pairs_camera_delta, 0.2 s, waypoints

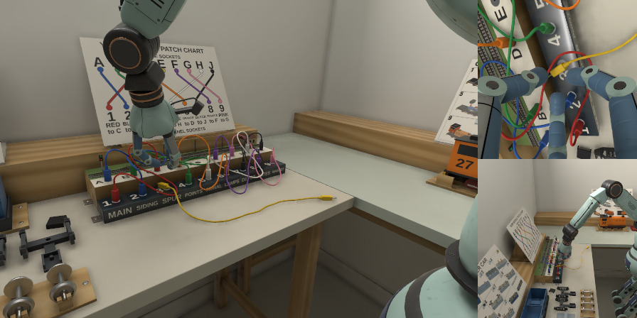R -165 1 626, 4 76 65, -24 64 -73, 24, tips 0 -20 147, 17 10 146, -17 10 146. Base. Camera 326, 4 -94 -33

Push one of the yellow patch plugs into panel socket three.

position x=+1 y=+2 z=-2 rotation rx=+3.3 ry=-7.9 rz=-3.8 grip=+1 thumb thumb_x=+0 thumb_y=+0 thumb_z=+0 index index_x=+0 index_y=+0 index_z=+0 middle middle_x=+0 middle_y=+0 middle_z=+0 | base forward=+0 left=+0 turn_left=+0.0
